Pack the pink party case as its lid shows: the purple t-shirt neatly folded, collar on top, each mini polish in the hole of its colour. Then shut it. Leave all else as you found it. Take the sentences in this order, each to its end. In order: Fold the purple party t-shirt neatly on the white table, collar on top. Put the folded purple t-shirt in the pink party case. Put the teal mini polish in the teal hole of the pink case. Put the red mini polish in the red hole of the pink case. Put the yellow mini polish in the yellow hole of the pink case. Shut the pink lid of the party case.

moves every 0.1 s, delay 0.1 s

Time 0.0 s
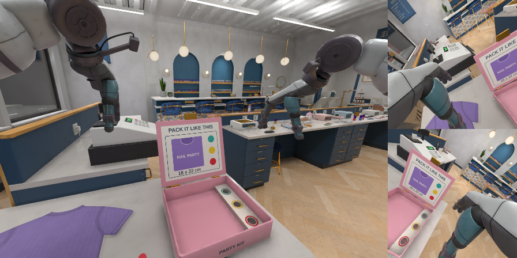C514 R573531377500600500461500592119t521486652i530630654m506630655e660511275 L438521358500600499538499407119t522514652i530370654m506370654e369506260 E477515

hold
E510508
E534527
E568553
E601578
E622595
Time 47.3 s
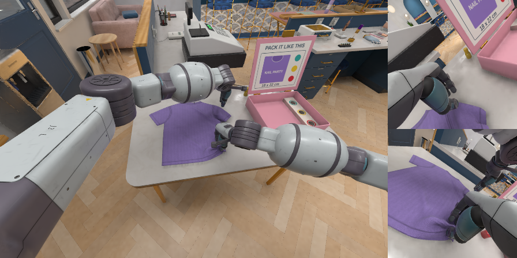C549 R530647352500600501486499599021t521538653i530578654m506579655e642590283 L542642422500600500475500403020t521463653i530422655m506422654e443563331 E495550

Lm500499500
Rt500497500i500503500m500503500 L501499500t500503500i500497500m500497500
hold
R500500499
hold
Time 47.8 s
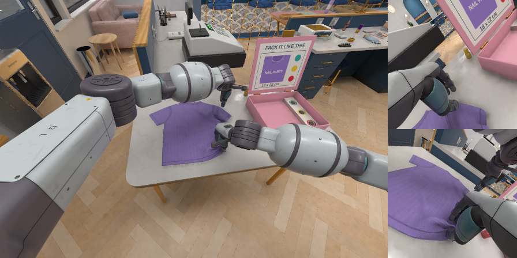C549 R530647352500600501486499599027t521535654i530581654m506582655e642590283 L542642422500600500475500403027t521466653i530419655m506418654e444563331 E495550

hold
Rt500499500i500501500 Lt500501500i500499500m500499500
Rt500497500i500503500m500503500 Lt500503500i500497500m500497500
L500500501
hold
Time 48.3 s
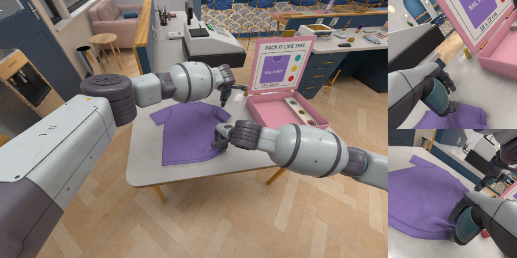C549 R530647352500600501486499599032t521532653i530584654m506584655e642590283 L542642422500600500475500403032t521468653i530416655m506416654e444563331 E495550

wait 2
Rt500499500i500501500 Lt500501500i500499500m500499500
Rt500497500i500503500m500503500 Lt500503500i500497500m500497500
hold
Rm500502500
hold
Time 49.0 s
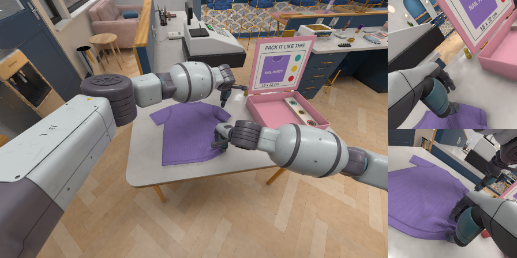C549 R530647352500600501486499599038t521529653i530588655m506588655e642590283 L542642422500600500475500403039t521471653i530412655m506412654e444563331 E495550

hold
Rt500499500i500501500m500501500 Lt500501500i500499500m500499500
Rt500497500i500503500m500503500 Lt501503500i500497500m500497500
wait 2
Lt500501500
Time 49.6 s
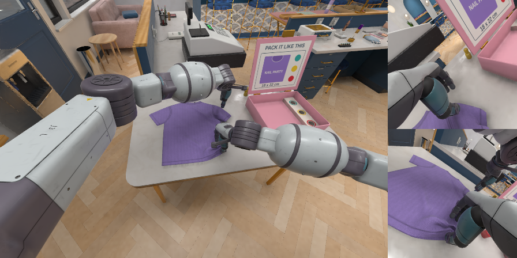C549 R530647352500600501486499599044t521526653i530591655m506591655e642590283 L542642422500600500475500403044t522474653i530409655m506409654e444563331 E495550

hold
R500500499t501499500 Lt500502500i499499500m500499500
Rt501497500i500503500m500503500 Lt500503500i499497500m500497500
hold
Ri500502500m500502500
hold
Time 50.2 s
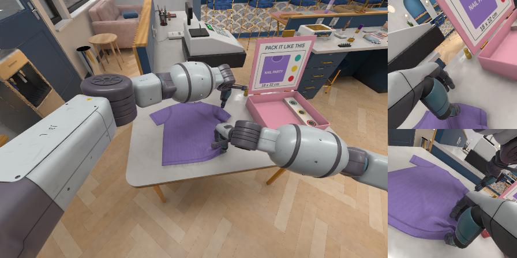C549 R530647352500600501486499599049t522523653i530593655m506593655e642590283 L542642422500600500475500403050t521477653i529407655m506406654e444563331 E495550

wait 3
R500498500 L500497500500501500500
R500495499499499500500 L499495500e498494501
R500493499499498500500 L499493500500502500500
R500492499500497500500 L499493500500503500500
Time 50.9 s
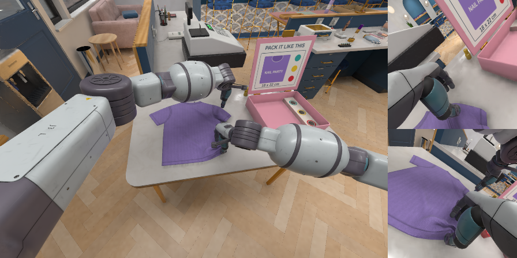C549 R530646352500600500486500599049t522523653i530593655m506593655e643589283 L542640422500600500474500403050t521477653i529407655m506406654e443561331 E495550

R499492499500497500500 L499492500500503500500
R499491499500496500500e504491502 L498491500500503500500
R500490499500496500500 L498490500500503500500
R500490499500496500500 L498490499500504500500
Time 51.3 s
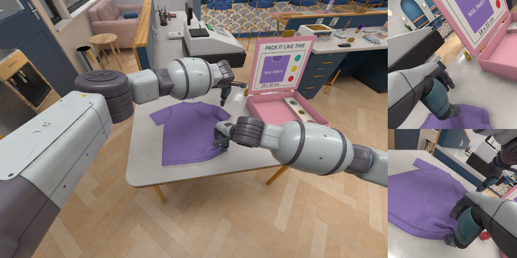C549 R530642351500600500480500598049t522523653i530593655m506593655e644586283 L541637422500600500469500405050t521477653i529407655m506406654e441559331 E495550

R500489499500495500500 L499489499500505500500
R500489499500494500500 L499490500500506500500
R500489499500490500500 L498491500500509500500
R499489499500487500500 L498491500499512500500
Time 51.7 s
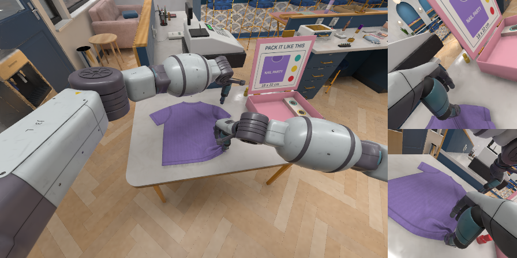C549 R530638351500600500473500596049t522523653i530593655m506593655e646583283 L541633422500600501463500407050t521477653i529407655m506406654e438558331 E495550

R499488499500486501500 L497490500499513500500e491493500
R499489498499485501500 L498489499500513500500
R501489498499485500500 L498489499500513500500
R500488499500485500500 L498489499500513500500
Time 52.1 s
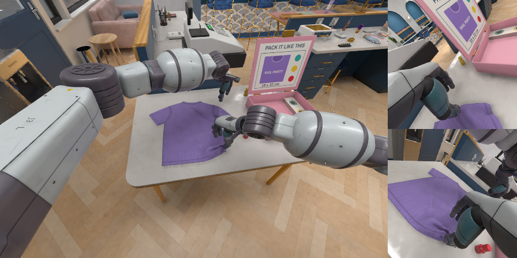C549 R530633350500600500454500589049t522523653i530593655m506593655e649577282 L540629422499600500446500416050t521477653i529407655m506406654e435555331 E495550

R500489499500485501500 L497490500499513499500
R500489499500486501500 L497492499499513500500
R500490498500486500500 L498492499500513500500
R499490498500486500500 L499492499500513500500
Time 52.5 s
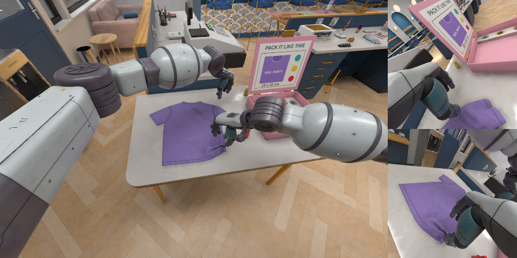C549 R530629349500600501437500578049t522523653i530593655m506593655e652572281 L539625422500600500431500427050t521477653i529407655m506406654e434556331 E495550

R500491498499486500500e503487502 L498492499500512500500
R500491498499487500500 L498492499499511500500
R500491499499488500500 L498493499499511500500
R500492499500489501500 L499494499499510500500
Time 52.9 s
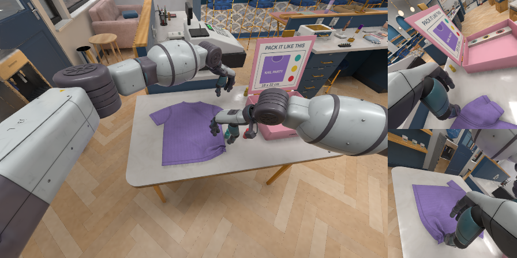C549 R530624348500600500422500562049t522523653i530593655m506593655e653568282 L538621421500600500419500442050t521477653i529407655m506406654e434557331 E495550

R500493499500490501500 L499495499500509500500e502499500
R500494498500490500500 L499495499500509500500e502498501
R499494498500491500500 L499495499500508500500
R500495499499493500500 L499497499499506500500
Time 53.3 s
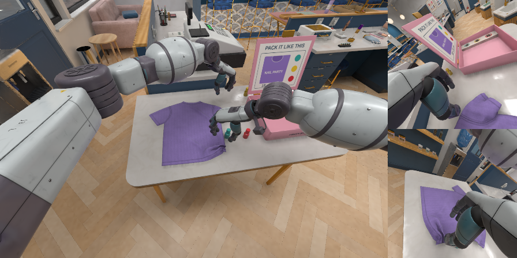C549 R530622348500600501414500552049t522523653i530593655m506593655e653566282 L538619421500600500413500451050t521477653i529407655m506406654e434556331 E495550

R500496500499496500500 L499497500500504500500
hold
R500501500500500500500 L500501500500500500500
L500500500
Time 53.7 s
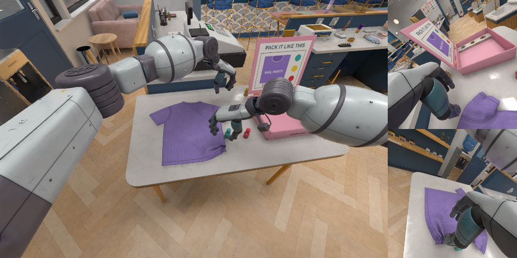C549 R529621348500600500412500547049t522523653i530593655m506593655e653566282 L537618421500600500410500456050t521477653i529407655m506406654e435556331 E495550

R500500500
R500501499500498500500 L501501499500501500500
R499503498500495500500 L503503496500504500500
R499505498500493500500 L505505493500506500500
R498505497500492500500 L506507492500507500500
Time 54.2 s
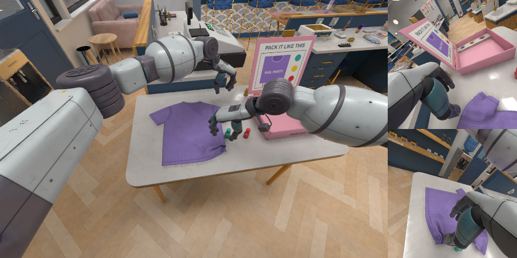C549 R529621347500600500410500544049t522523653i530593655m506593655e653566283 L538619420500600500409500459050t521477653i529407655m506406654e436558331 E495550

R499506497500490500500 L507507491500508500500
R498507497500489500500 L507508491500509500500
R499508497500488500500 L508509491500510500500
R498508496500487500500 L508510490499510500500
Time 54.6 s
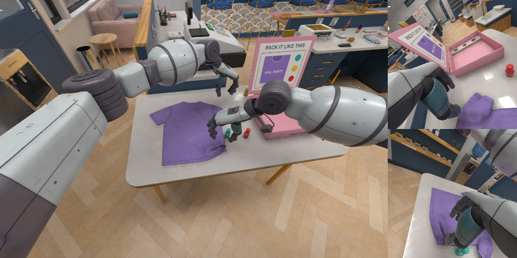C549 R529624346500600500405500531049t522523653i530593655m506593655e652567284 L541622416500600501405501469050t521477653i529407655m506406654e438561331 E495550

R499509496499487500500 L509510490499511501500
R498510497499486500500e495502507 L508510490500511501500
R498510497500485500500 L508512490500512500500
R498510497500485500500 L507513491500512500500
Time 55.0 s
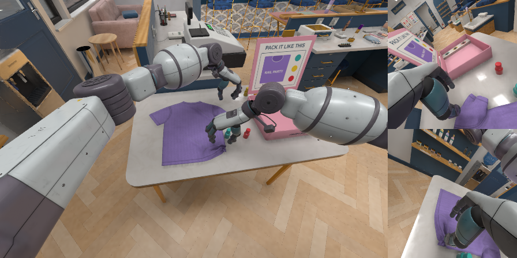C549 R528628345500600500401500512049t522523653i530593655m506593655e649569286 L544626412500600500401500484050t521477653i529407655m506406654e442564330 E495550

R499511496500485500500 L506513492499513500500
R499512498500485500500 L506512493500513500500
R499512498500485499500 L506513493500513500500e518500500
R499512498499485499500 L504514494500512501500e518495501
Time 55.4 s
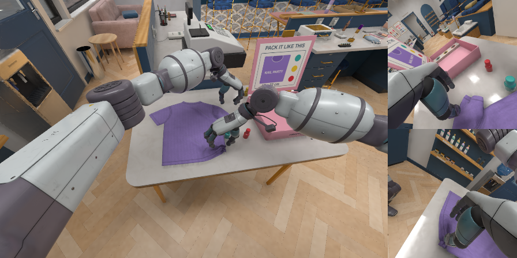C549 R527632343499600501401499490049t522523653i530593655m506593655e646572289 L547631409501600500400501503050t521477653i529407655m506406654e449567330 E495550

R499511499499484500500 L502512497500512501500e521494501
R499512499500484500500 L502514497499512500500e524500499
R500512499500487500500 L502514499500511500500
R500511500500490499500 L501513499500508501500
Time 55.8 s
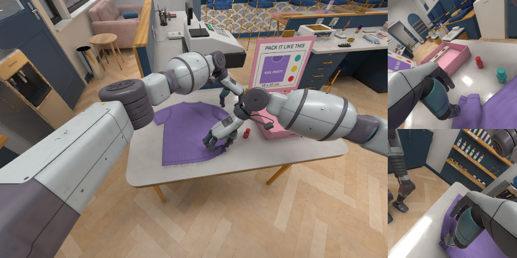C549 R527637343499600500405500468049t522523653i530593655m506593655e643575293 L548637407501600500402501520050t521477653i529407655m506406654e458566329 E495550

R500511500500493499500 L501512499500506501500
R500511500500496500500 L499513500
R500512500500497500500 L500513500500503500500
R500511500500497500500 L499512501
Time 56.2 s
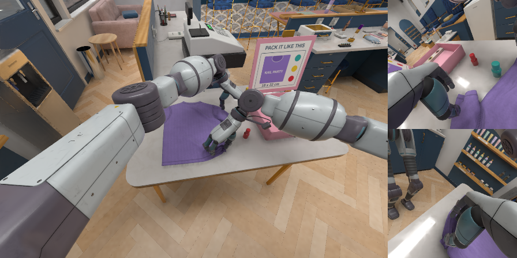C549 R527642343500600500409500460049t522523653i530593655m506593655e640577294 L548643407500600500404500528050t521477653i529407655m506406654e464568328 E495550

R500510500 L501511500500502500500
R500510500500498500500 L500511500500502501500
R500509500500498500500 L500510500
R500508500500498500500 L500508500500502500500
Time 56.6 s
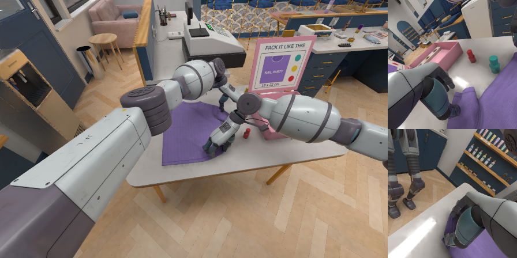C549 R527646343500600500410500457049t522523653i530593655m506593655e639579294 L548647407500600500405500530050t521477653i529407655m506406654e469569327 E495550

R500506500 L500507500
R500503500500499500500
hold
hold
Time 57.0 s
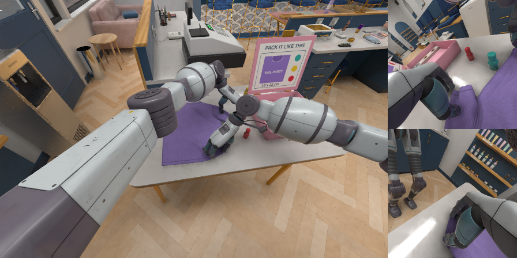C549 R527648343500600500411500455049t522523653i530593655m506593655e639580294 L548649407500600499405501532050t521477653i529407655m506406654e471570326 E495550

hold
R500501500 L500502500
R500502500 L500503500
R500503500 L500504500
R500503500 L500504500
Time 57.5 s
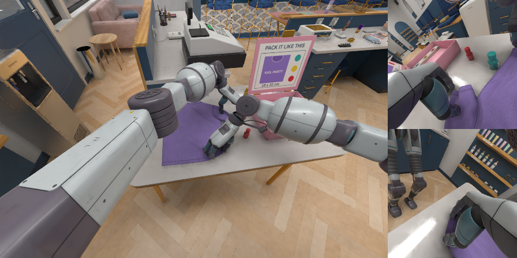C549 R527648343500600500411500455049t522523653i530593655m506593655e639580294 L548650407500600500405500532050t521477653i529407655m506406654e472570326 E495550

hold
hold
Li501500500
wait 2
Rt499499499m501500499 L498501501t500498500i500502500m500503500
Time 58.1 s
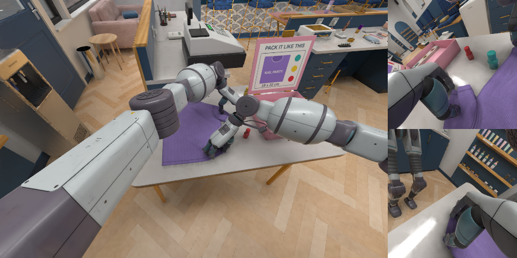C549 R527649343500600500411500455050t522523653i530593655m506593655e639580295 L548651407500600500405500532050t521477653i530407655m506406654e473570326 E495550

L496501502t500496500i500503500m500501500
L495502503t500493499i500505499m500502500
L495502502t501490499i500507499m500502500
Ri499500500 L495501502i500507499m500503500
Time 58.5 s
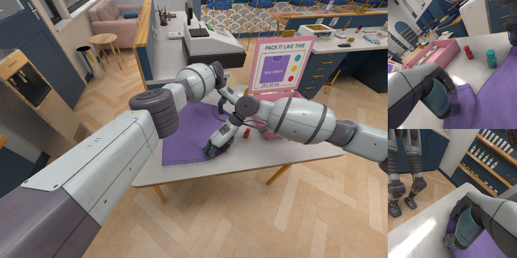C549 R527649343499600500411499455050t521522652i530593654m506593654e639580295 L547651408500600500405500532038t522470652i530413654m506409654e472570326 E495550

Rt500500501m499500501 L495501502t500494499m500503499
R500502500 L497501502t500495499i500504499m500504499
L497501501i500503500
L497501501t500497500i500503500
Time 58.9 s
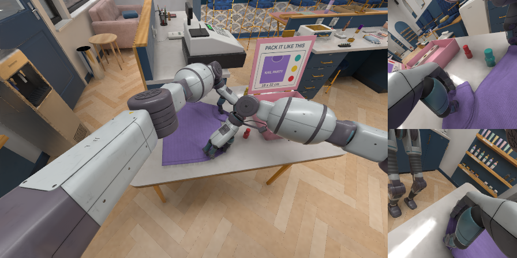C549 R527649343499600500411499455050t521522653i529593654m506593655e639580295 L545651408500600500405500532029t522464651i530417653m506413653e471570326 E495550

Ri501501501 L497501501i500502500m500502500
L498501501t500498500i500503499m500502500
L498501501t500498500i500503500m500503500
L498501501t500498500
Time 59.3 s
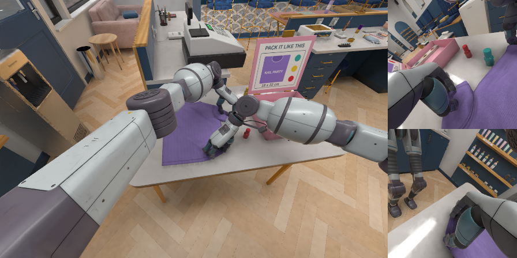C549 R527648343499600500411499455050t521522653i530593655m506593655e639580295 L544651408500600500405500532023t522461651i530420653m506415653e471571326 E495550

Rt500501500i500501500 Lt500498500i500502500m500502500
L499501501t500498500i500503500m500502500
L499501501t500498500m500502500
Lt500498500m500502500
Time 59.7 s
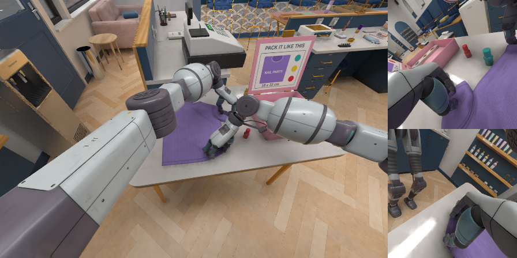C549 R527648343499600500411499455050t521523653i530593655m506593655e639580295 L544651408500600500405500532018t522459651i530422654m506418653e471571326 E495550

Lt500498500i500502499m500502500
Lt500498500i500503499m500502500
Ri500501500 Lt500498500m500502500
Ri500501499 Lt500498500
Lt500498500i500501500m500502500
Rt501500500 Li500501500
Lt500498499i500502500m500502500
Rm501501500
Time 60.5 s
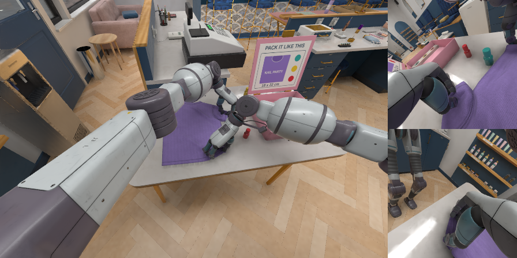C549 R527649343500600500411500455050t521523653i530593654m506593655e639580295 L544651409500600500405500532009t522455651i530427653m506422653e470571326 E495550

Lt500498500
Ri501501501 Li500501500m500501500
hold
L500499501t500498500i500502500m500501500
R501502499500501500500m500500499 L500498501500499500500m500502500
R501502498500502500500m499500499 L500497501i500502500
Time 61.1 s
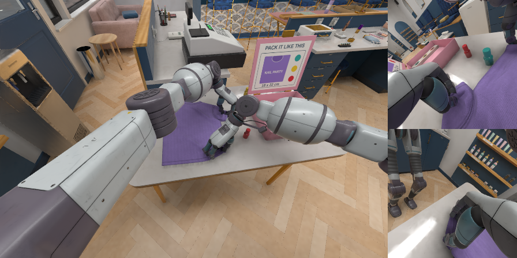C549 R527648343499600500410500456050t522523653i530594655m506594654e639580294 L544650409500600500405500531007t522453651i530428653m506424653e470570326 E495550

R501502497500503499500i499500500m499500500 L499496501500498500500t500498500i500502500m500502500
R501502498500503499500e503496498 L500495501500498500500i500502500
R501502498500503500500e504496498 L500494502500498500500t500497500i500502500m500501500
R502502498500504500500 L501495502500498500500t500497499i500503499m500502500
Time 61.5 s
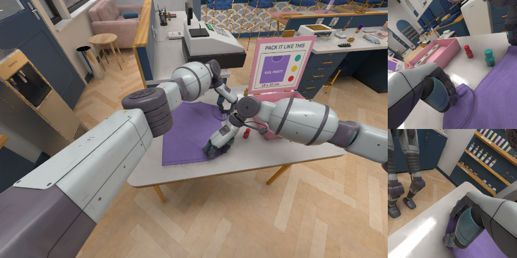C549 R527649342500600500409500459050t522523653i530593655m506594654e640579294 L544648409500600500404500529004t522452652i530429653m506426653e468570327 E495550

R502502497500504500500 L500497503500498500500
R502501497500504500500 L500497503500497500500t500497499m500502500
R502502497500505500500t500500499i501500500 L500499503500495500500
R502502497500505500500 L499500504500494500500
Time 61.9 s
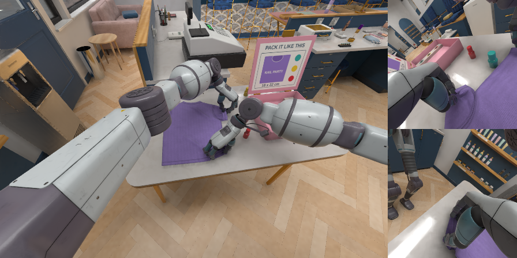C549 R528648341500600500406500465050t522523653i529594655m506594654e642578291 L544647410500600500403500524002t522451651i530430653m506428653e465570327 E495550

R502501497500506500500 L499500505500494499500
R502501496500506500500 L500499505500494499500i500503500
R503502496500506500500t500500501 L500500504500493500500e492498501
R502501496500506500500 L500500505501493500500m500501500e492497502
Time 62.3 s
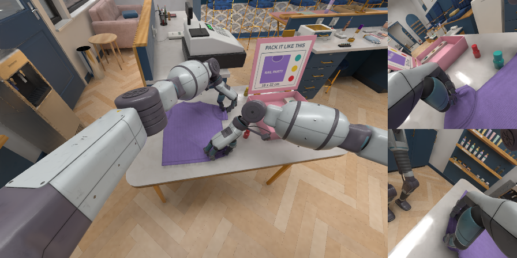C549 R529649340500600500404500473050t522523653i530593654m506594654e644578289 L544647412500600499401500516002t522451651i530430654m506428653e462570328 E495550

R503501496500506500500i500499500 L500500506501494500500t500496499e494498501
R502502496500505500500 L500501506500494499500i499503499
R503501497500505500500 L500500506500494500500m500501500
R502501497500505500500 L500499507500494500500i500504499
